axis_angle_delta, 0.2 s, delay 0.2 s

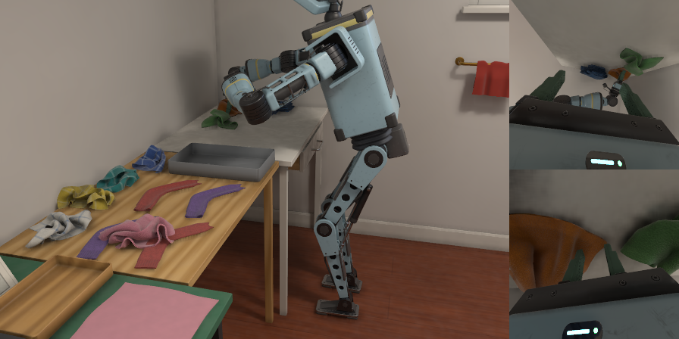R 686 -388 814, 23 5 -97, -18 98 1, 37. L 447 18 973, 2 -81 -59, 100 2 1, 101. Base. Camera -235 2115 1489, 28 -89 -36, -96 -29 -2

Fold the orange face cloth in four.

right position: 0.0 -0.1 -0.1; rotation: -0.90 -0.11 -0.42 0.5
left position: 0.0 0.0 0.0
base: 0.0 0.0 0.0
